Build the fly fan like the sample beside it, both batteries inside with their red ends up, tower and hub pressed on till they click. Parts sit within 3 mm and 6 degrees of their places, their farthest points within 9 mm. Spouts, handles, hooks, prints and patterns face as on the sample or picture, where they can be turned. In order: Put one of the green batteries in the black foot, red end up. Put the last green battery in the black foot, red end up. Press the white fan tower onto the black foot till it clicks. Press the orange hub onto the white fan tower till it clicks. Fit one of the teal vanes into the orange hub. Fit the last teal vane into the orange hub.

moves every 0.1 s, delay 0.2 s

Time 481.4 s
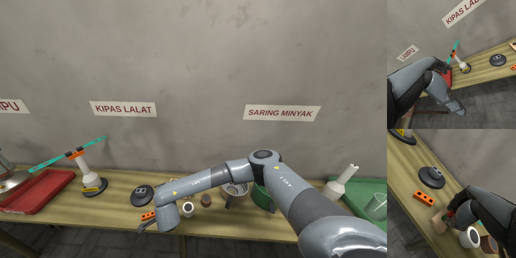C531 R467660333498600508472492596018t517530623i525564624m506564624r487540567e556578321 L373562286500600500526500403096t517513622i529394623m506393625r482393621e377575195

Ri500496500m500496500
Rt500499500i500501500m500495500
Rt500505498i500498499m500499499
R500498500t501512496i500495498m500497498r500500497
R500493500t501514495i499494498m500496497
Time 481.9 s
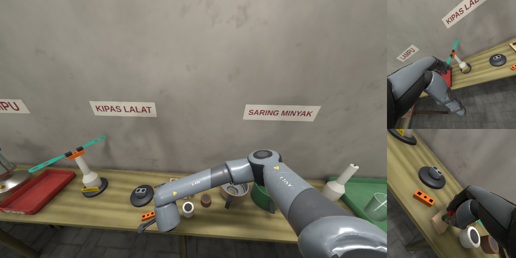C531 R467660332498600508472492596011t517532624i525561625m506559625r487540567e556578321 L373562286500600500526500403096t517513622i529394623m506393625r482393621e377575195

R500488500t501512497r500500497
R501484500r500500497
R499481501i499494498r500500497
R493477506m500494498r500500497
R485475512500501500500t502512496i499493498r500500497
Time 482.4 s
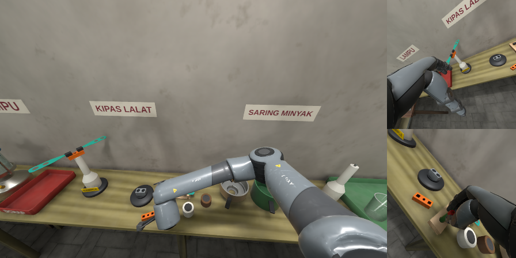C531 R467656332498600508472492596008t517535623i525560624m506559624r487540563e557575322 L373562286500600500526500403096t517513622i529394623m506393625r482393621e377575195

R474475521
R464478528500501500500t502513496m500494497r500501497e474498501
R459483532500501500500e467501499
R458488533500501500500t501514495i499492497m500493497
R458493533500501501500t502516494i499491497m500493497r500501499
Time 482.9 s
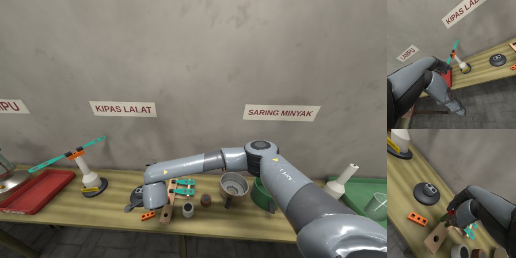C531 R456643341498600508473492596008t517535623i525560624m506559624r487541558e549571323 L373562286500600500526501403096t517513622i529394623m506393625r482393621e377575195

R461500531500501501500
R468509525r500501499
R477516518
R489517509
R498514502
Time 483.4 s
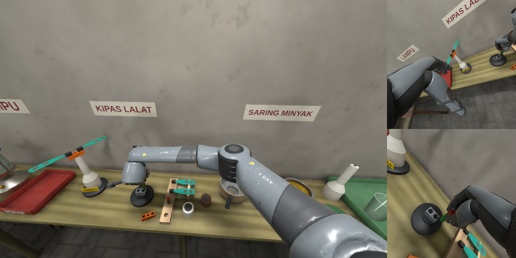C531 R435641358498600506475493597007t517536623i525560624m506559624r486542556e529572320 L373562286500600500526500403096t517513622i529394623m506393625r482393621e377575195

R501508500
hold
hold
hold
R500500500500501500500
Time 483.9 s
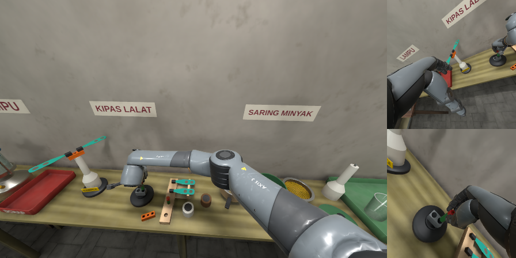C531 R432647360498600507475493597007t517536623i525560624m506559624r486543556e524575317 L373562286500600500526500403096t517513622i529394623m506393625r482393621e377575195

hold
hold
hold
R500500500
R500501499501500500500
R500503498502500500500
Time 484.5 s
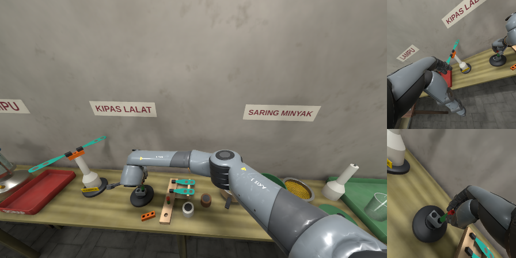C531 R432647360498600507476493597007t517536623i525560624m506559624r486543556e524575317 L373562286500600500526500403096t517513622i529394623m506393625r482393621e377575195

R500505498
R501506499
R501507500
R500508500
R500511500
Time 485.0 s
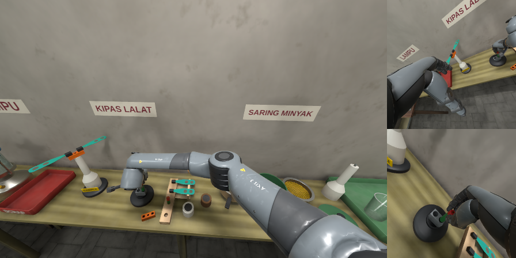C531 R432649360498600509476491597007t517536623i525560624m506559624r486543556e524576317 L373562286500600500526500403096t517513622i529394623m506393625r482393621e377575195

R500513500
R500512499t501515495
R500510500
R501506500
R501503500
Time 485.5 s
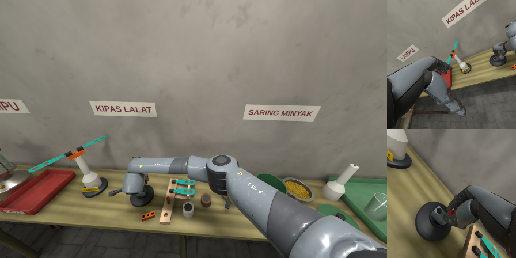C531 R432655360498600509476491597008t517536623i525560624m506559624r486543556e522578315 L373562286500600500526500403096t517513622i529394623m506393625r482393621e377575195

hold
hold
hold
R500501500t501508498i500496499m500496499
Rt500499500i500499500m500499500
Ri500501500m500501500
